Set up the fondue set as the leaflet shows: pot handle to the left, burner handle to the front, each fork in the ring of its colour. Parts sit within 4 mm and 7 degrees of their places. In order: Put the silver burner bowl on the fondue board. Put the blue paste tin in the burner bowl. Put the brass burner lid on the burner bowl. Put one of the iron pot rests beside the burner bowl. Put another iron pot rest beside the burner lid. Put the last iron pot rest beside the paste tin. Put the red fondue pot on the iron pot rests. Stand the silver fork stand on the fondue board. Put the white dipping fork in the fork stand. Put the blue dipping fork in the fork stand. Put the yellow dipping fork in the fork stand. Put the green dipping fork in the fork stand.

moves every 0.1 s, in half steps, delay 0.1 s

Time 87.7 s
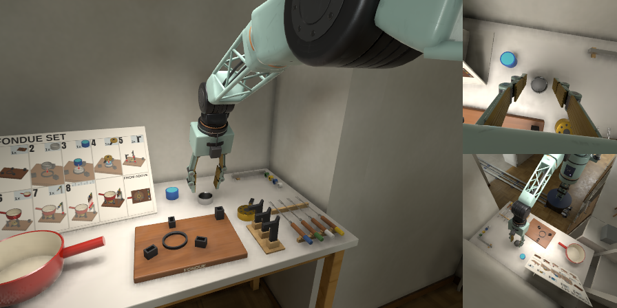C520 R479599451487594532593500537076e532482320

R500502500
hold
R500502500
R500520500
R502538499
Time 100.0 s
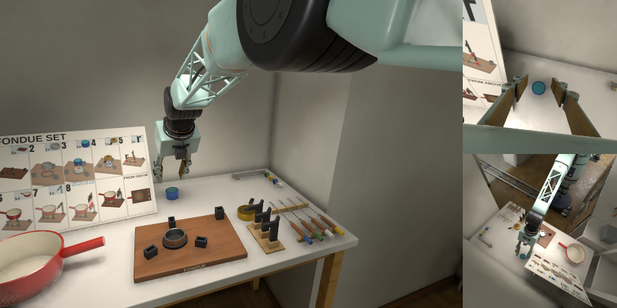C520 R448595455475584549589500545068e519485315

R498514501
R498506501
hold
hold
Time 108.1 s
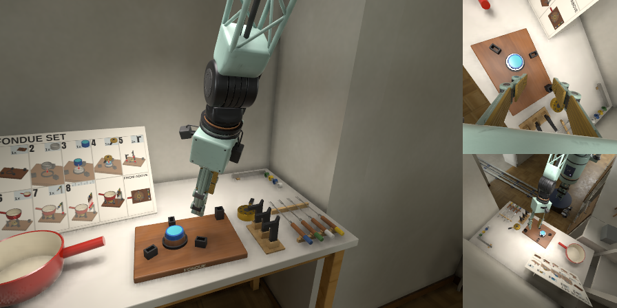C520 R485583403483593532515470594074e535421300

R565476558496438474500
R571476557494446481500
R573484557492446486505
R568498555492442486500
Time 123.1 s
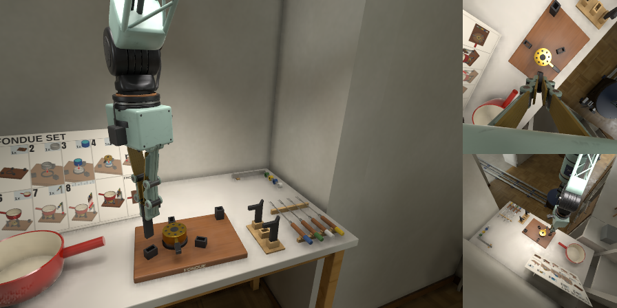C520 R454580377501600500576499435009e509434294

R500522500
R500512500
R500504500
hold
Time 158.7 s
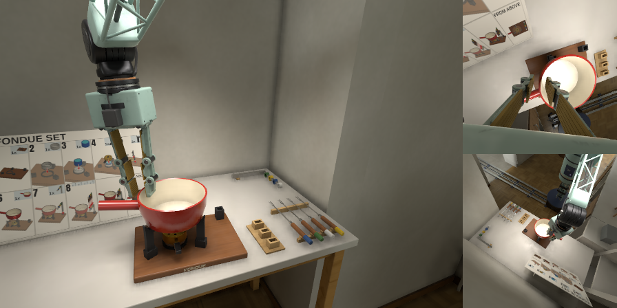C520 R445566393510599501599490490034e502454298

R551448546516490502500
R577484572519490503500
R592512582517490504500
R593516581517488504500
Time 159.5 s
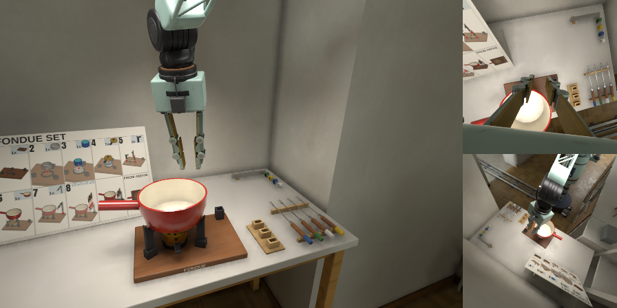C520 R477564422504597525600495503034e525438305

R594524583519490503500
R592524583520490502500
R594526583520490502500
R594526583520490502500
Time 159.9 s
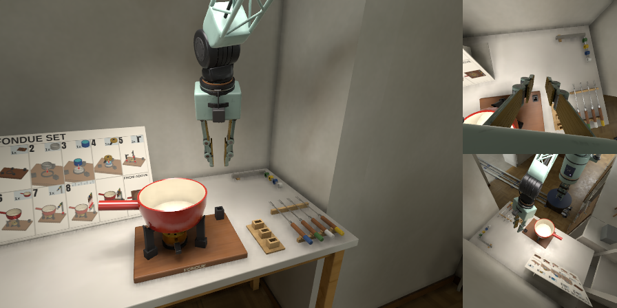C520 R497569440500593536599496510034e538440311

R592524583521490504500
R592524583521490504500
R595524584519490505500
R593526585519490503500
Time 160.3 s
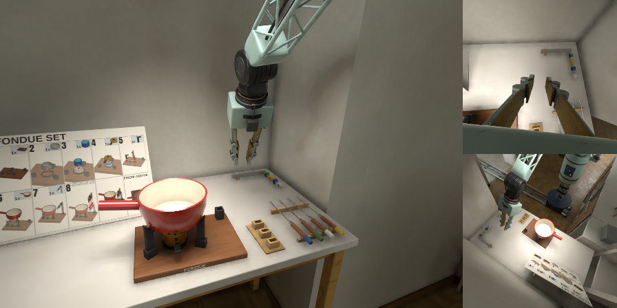C520 R517575457495588547598497517034e552446318

R593524585520490502500
R592526583521490504500
R591528580521490504500
R585536576521490504500
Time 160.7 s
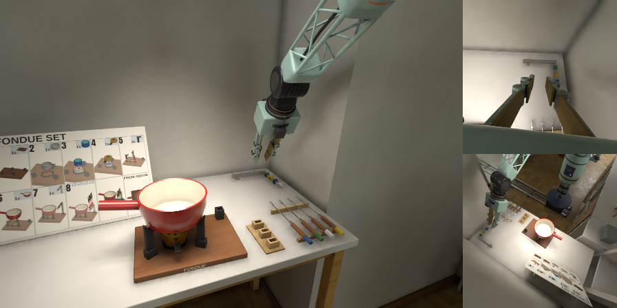C520 R539580478488581557597496525034e566459325

R565548560521492504500
R545562542521492504500
R522564523517494504500
R511556511512496502500
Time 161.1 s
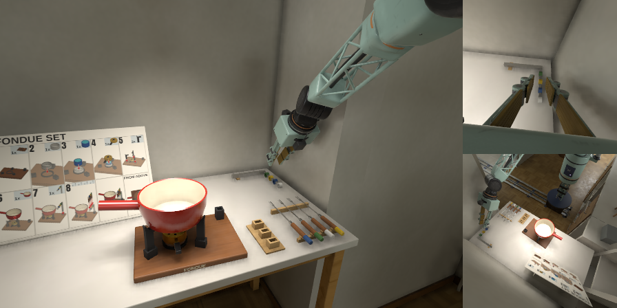C520 R549591487483575564595496531034e575472329

R500540504509498501500
R496530502
R496518502
R498508501
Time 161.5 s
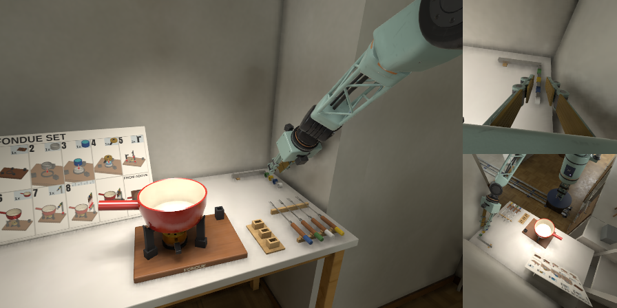C520 R550599488481572567595495532034e576477330

R500504500
hold
hold
R503516501
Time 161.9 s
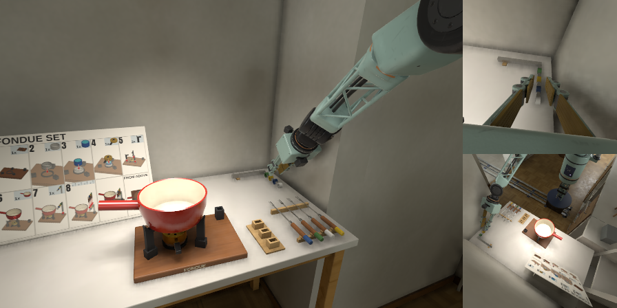C520 R550599488482572567595495531034e576477330

R505532502500498500500
R503540503
R499534503
R498526501
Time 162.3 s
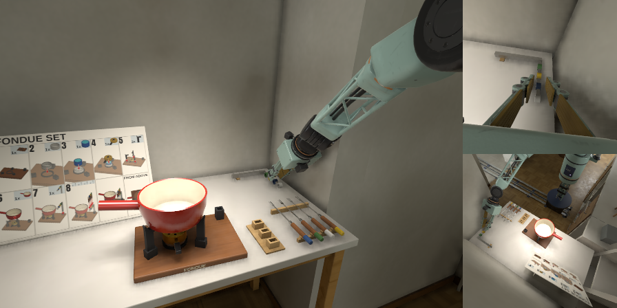C520 R550606488481572567594495532034e576484331

R500522500
R501508502
hold
hold
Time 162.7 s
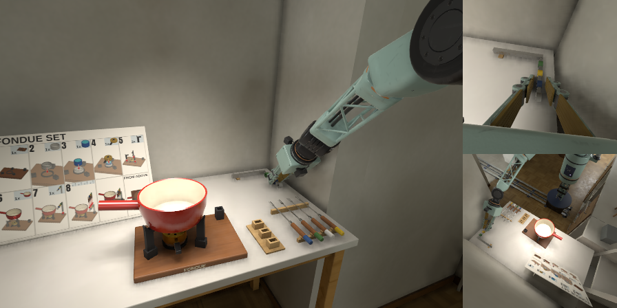C520 R550609488481572567594495532034e576486331

R500500500500500500466
hold
hold
hold
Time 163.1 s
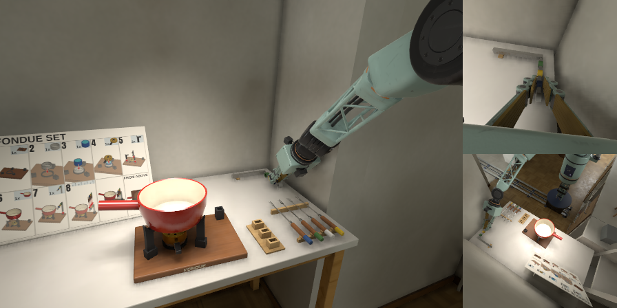C520 R550609488481572567594495532014e576486331

hold
R500500500
hold
hold
R496472500
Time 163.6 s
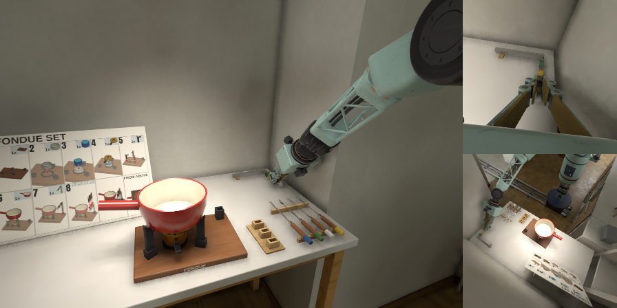C520 R550609488480572567594495533014e577486331

R491444499504500498500
R475418493508496493500
R462416481509494485500
R453432459511496478500
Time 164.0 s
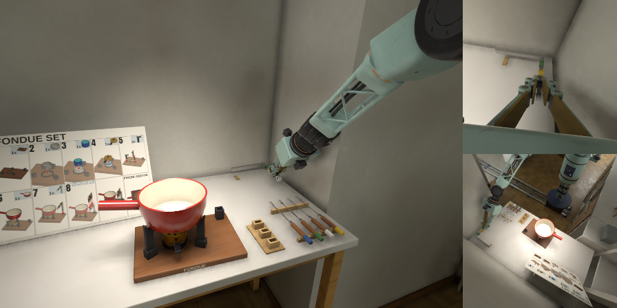C520 R547597488481569570594491534014e572472329

R452446435511500474500
R455458427512502471500
R464460422513502469500
R482470412510504466500
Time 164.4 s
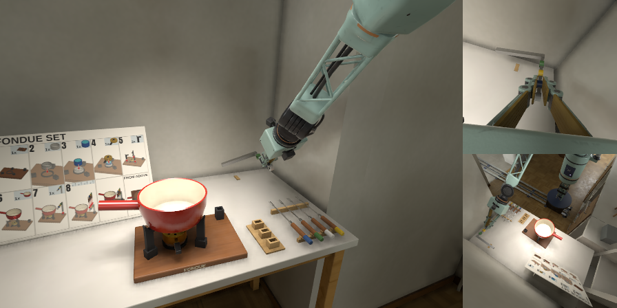C520 R536584477493564577589470533014e558452322

R493482408503510464500
R489480403501512461500
R474474394502510458500
R460464391507508458500
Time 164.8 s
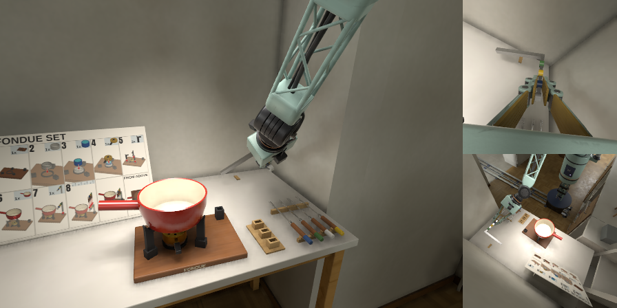C520 R532578457511558580579446528014e544439313

R451458397509508459500
R447458401511506459500
R445456402511506459500
R445456402514506460500
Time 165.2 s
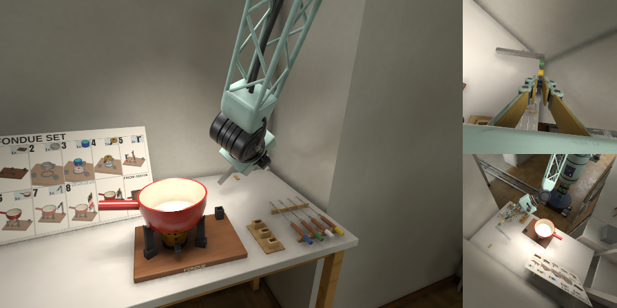C520 R521569434528546584561424522014e525432302

R446456403514504460500
R444454404514504460500
R444454404516504461500
R444456406517504463500
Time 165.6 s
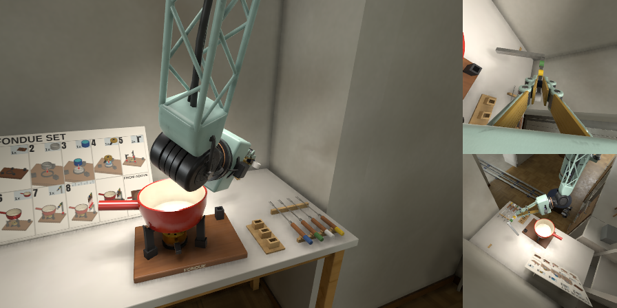C520 R510559413538529588537408514014e507431291

R449460413515504464500
R456474423514504464500
R464498437514504466500
R474524459514504471500
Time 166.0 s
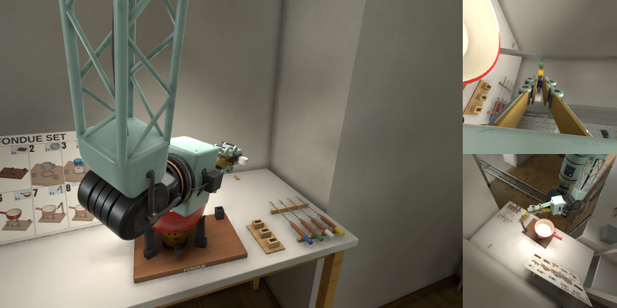C520 R500552395544511589513401506014e493437283

R488540481511502480500
R497540497507500491500
R501532502
R500520500
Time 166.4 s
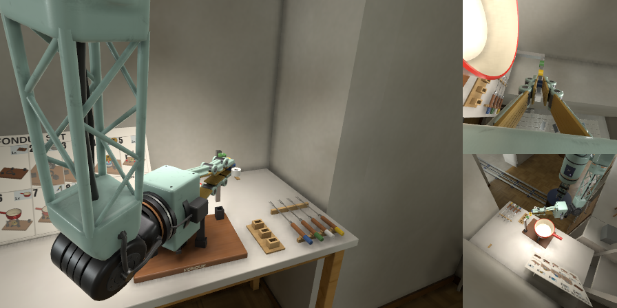C520 R497559391546499589500400499014e487450285

R500510500
hold
hold
R500500500
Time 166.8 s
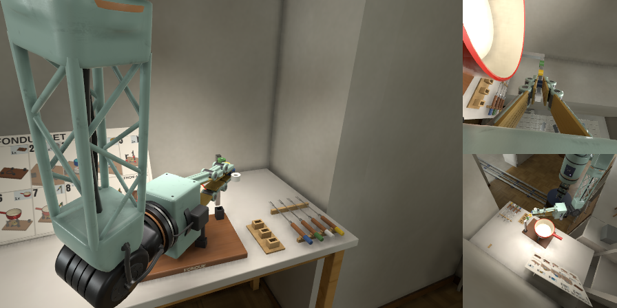C520 R497561391545500589500400500014e487451285

R501502497
R503506497502502499500
R503508497501504497500
R503510497501504497500
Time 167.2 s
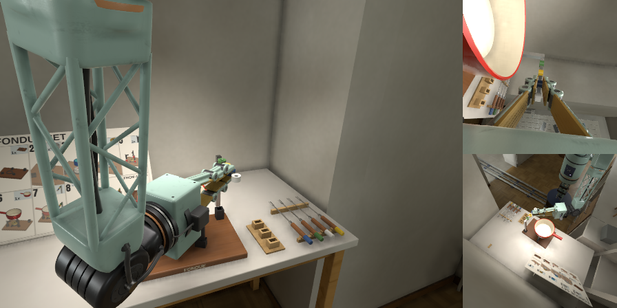C520 R498562391546500589500400500014e487452285

R503510497502502499500
R501510497
R502510499
R500508500
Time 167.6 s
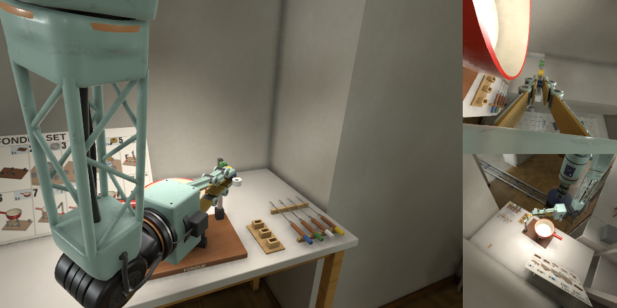C520 R498565390547499588499400499014e486455285

R500510500
R500510500
R501510502
R501510502
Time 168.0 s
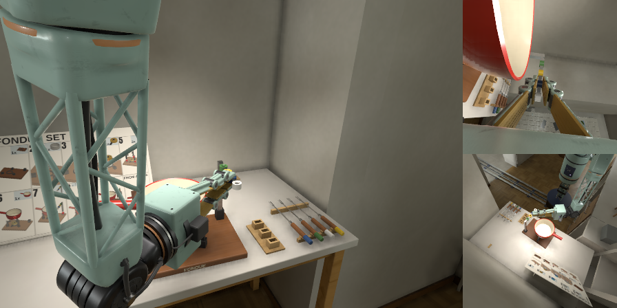C520 R498567390547499588499400499014e486457286

R500510500
R500510500
R500510500
R500510500
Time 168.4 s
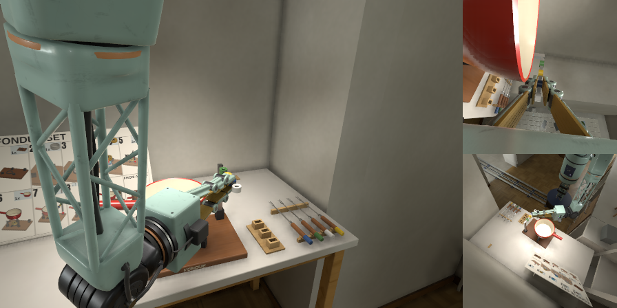C520 R498569390547499588499400499014e485459286

R500510500
R500510500
R500510500
R500510500
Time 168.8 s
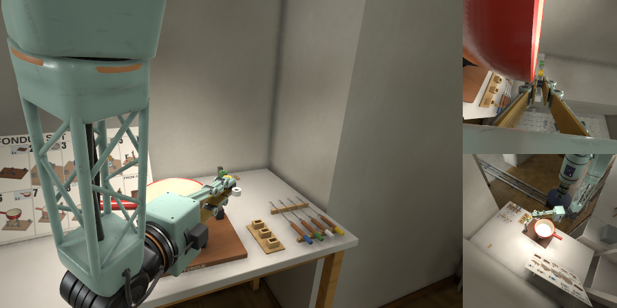C520 R498571390547499588499400499014e485461287

R500510500
R500510500
R501508502
hold
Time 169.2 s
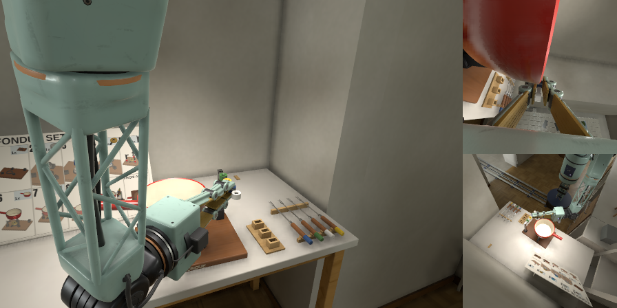C520 R498573390547498588499400499014e485463287

hold
R500502500500500500514
R500502500500500500518
R500500500
hold
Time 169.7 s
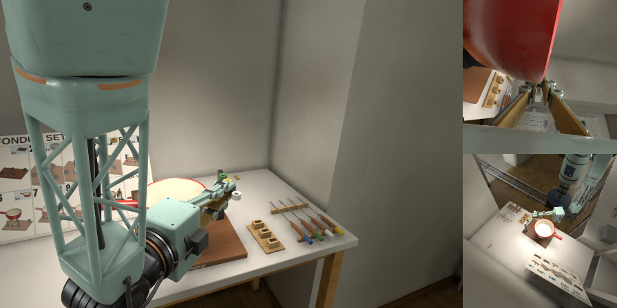C520 R498573390547498588500400498022e485463287

hold
hold
hold
R525500498
R550500497
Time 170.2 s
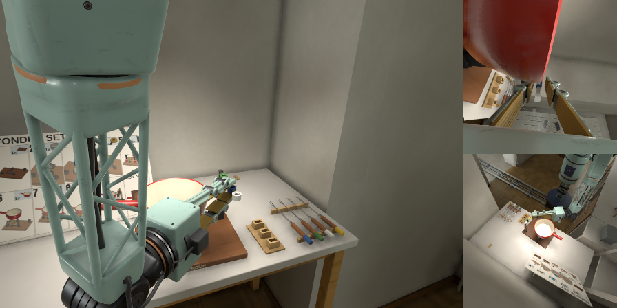C520 R500573390547498588499400498032e485463287

R566500497
R568502496
R568502498
R571502499501500502500
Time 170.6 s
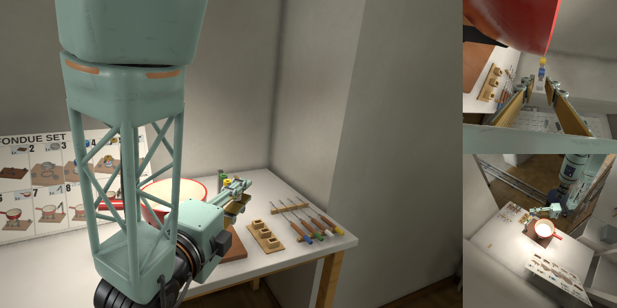C520 R513574389547499588500400499032e493460293

R577508503501492523500
R585516508500484548497
R591520511501478560500
R590524513500476563495
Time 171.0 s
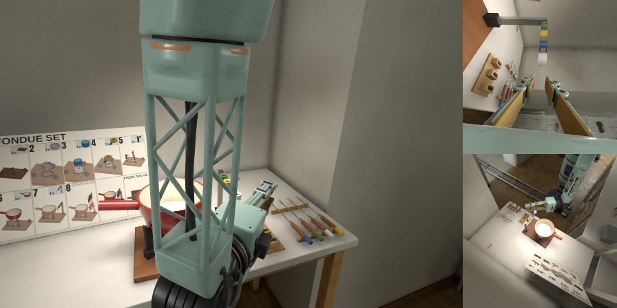C520 R530576391538507592523403499030e509451301

R585524513498476559500
R579520513497476557500
R573522509498478553500
R568520509499478550500
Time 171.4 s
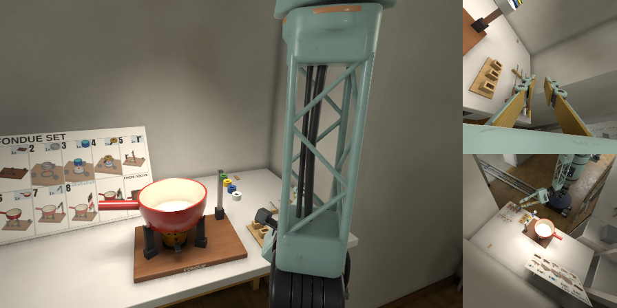C520 R547581393516520597562422506027e537446313

R565518510500478548500
R565518512500478548497
R565518512500476548500
R567518510500476548500
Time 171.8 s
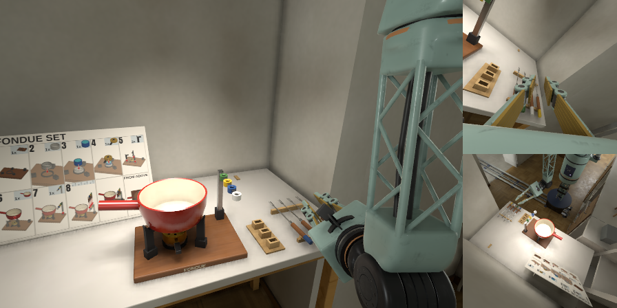C520 R561584395496522598584448515027e567449323

R564520509501474549500
R555530508502472553500
R546540507502474553500
R528546504503476544500
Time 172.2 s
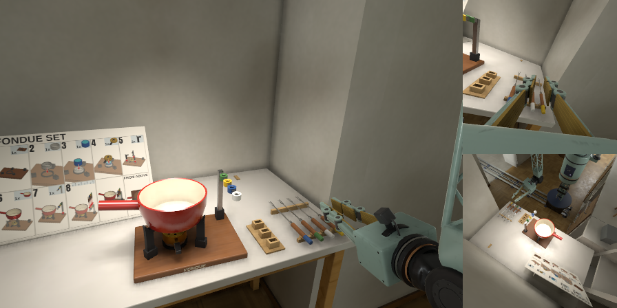C520 R574590397474516595594482528024e599461328

R513544501502482532500
R504536500502488516500
R500524500
R500514500
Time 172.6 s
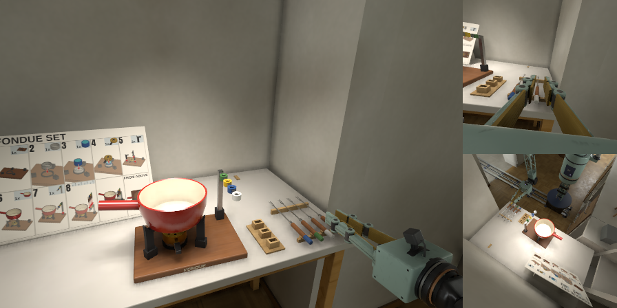C520 R577598397463508592593500537024e610474330

R500506500
hold
hold
R500500500
hold
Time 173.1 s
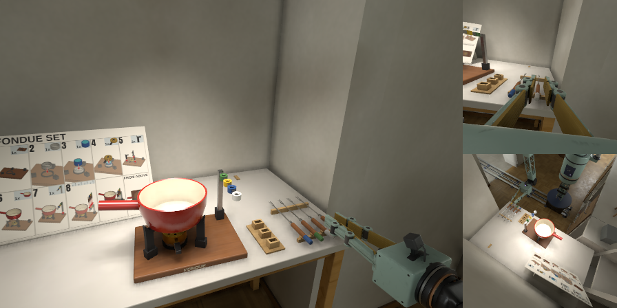C520 R577600397462508592592500538024e610475330

R500506500
R500522500500502500500
R498536501
R497542499500502500500
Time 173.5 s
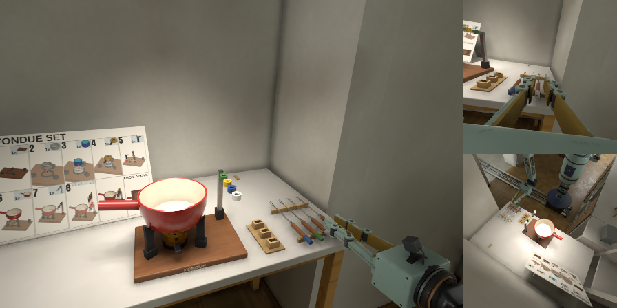C520 R576605397463508592593500537024e609479330

R499538498
R500530500
R500522500
hold
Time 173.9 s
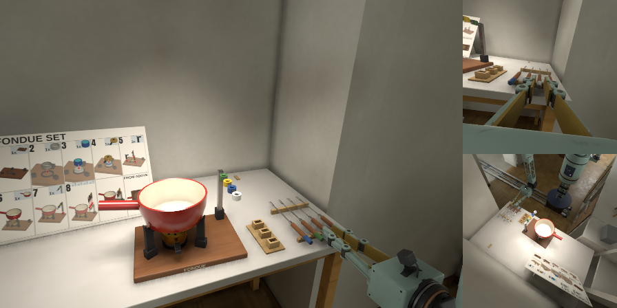C520 R576611397463508593593500537024e609486331

hold
R500500500497500499476
hold
R500500500500500500500
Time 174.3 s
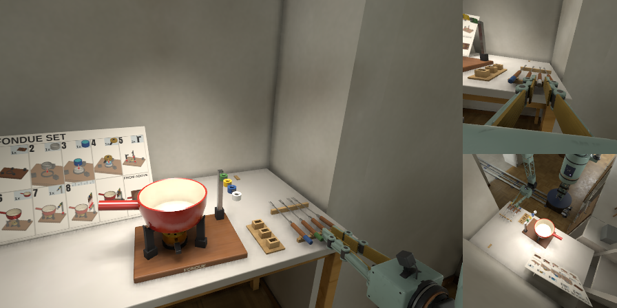C520 R576611397463509593593500537024e609486331

hold
hold
hold
hold
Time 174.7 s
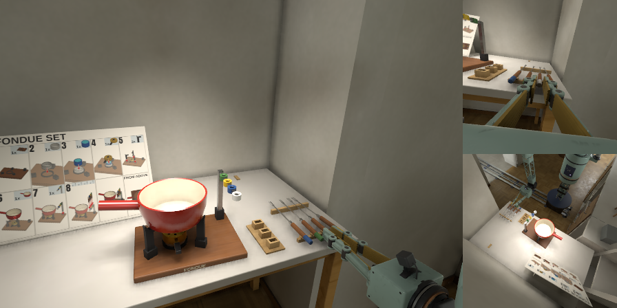C520 R576611397463509593593500537013e609486331

hold
hold
hold
R500472500
R500446500497500499500
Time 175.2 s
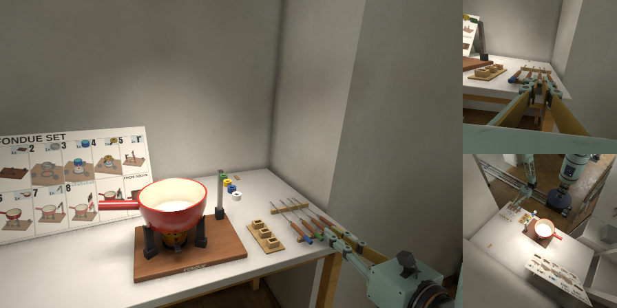C520 R576610397463509593593500537012e609484331

R496430500488500496500
R492428501480500493500
R484428498477500490500
R477432496475500491500
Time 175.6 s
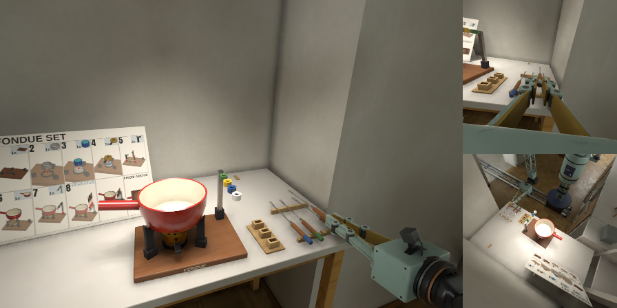C520 R575595397464518592593500536012e606458327

R468432496475500491500
R462432496472500490500
R453434495472500490500
R450434494472502490500
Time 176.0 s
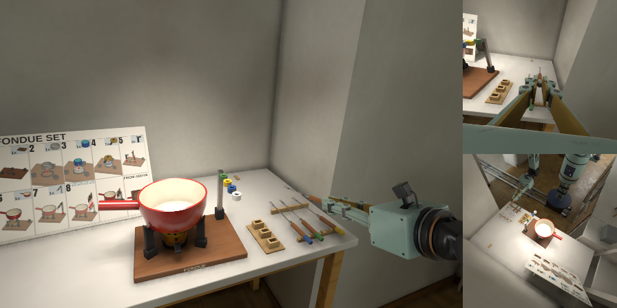C520 R568581396466536587593501537012e595429316

R448432493471502488500
R445430492469500489500
R443426493468500489500
R446426494467502488500
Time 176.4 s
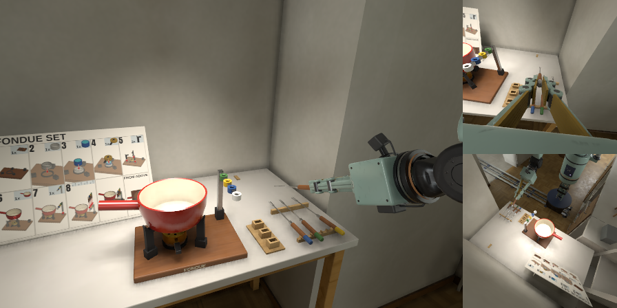C520 R557566394469555578593501536012e583402300

R452420498470504484500
R461418501471506482500
R473430502474506483500
R484446502479506485500
